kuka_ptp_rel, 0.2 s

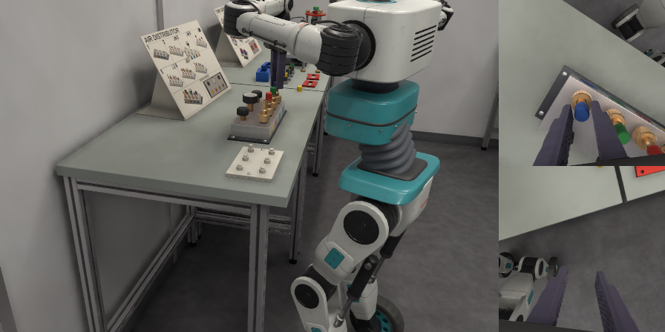R joints 121 92 -100 126 -78 108 39, 299 -399 1028, 0 0 -100, -5 -100 0, 40. L joints 96 -5 -89 77 95 -92 -36, 418 -98 975, 0 0 -100, -89 46 0, 27. Torso joints 364. Base. Camera -396 1185 1390, 53 -73 -43, -81 -59 2

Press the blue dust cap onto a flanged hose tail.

R: PTP_REL {A1 0.01, A2 0.00, A3 0.01, A4 0.06, A5 0.01, A6 0.01, A7 0.06}
L: PTP_REL {A1 0.00, A2 0.05, A3 0.00, A4 0.09, A5 -0.01, A6 0.02, A7 0.04}
L: GRIP(38.8)
